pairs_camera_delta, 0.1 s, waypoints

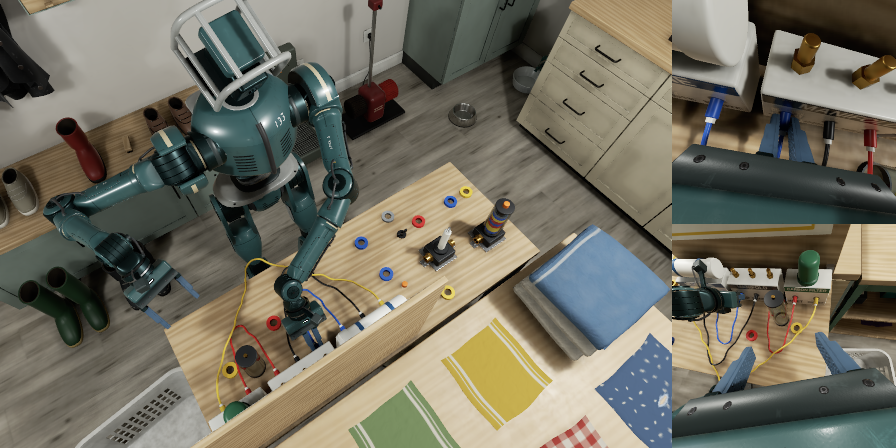R -381 206 1033, 53 71 46, -60 70 -40, 84. L -56 343 1199, 34 84 42, -84 47 -27, 13. Base. Camera 1264, -1 -50 -87

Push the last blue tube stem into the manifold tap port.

R: position x=+2 y=+3 z=-1 rotation rx=-0.2 ry=+0.1 rz=+0.0 | L: position x=+26 y=+10 z=-9 rotation rx=-1.8 ry=+1.4 rz=-1.4 grip=-13 | base forward=+0 left=+0 turn_left=+0.0
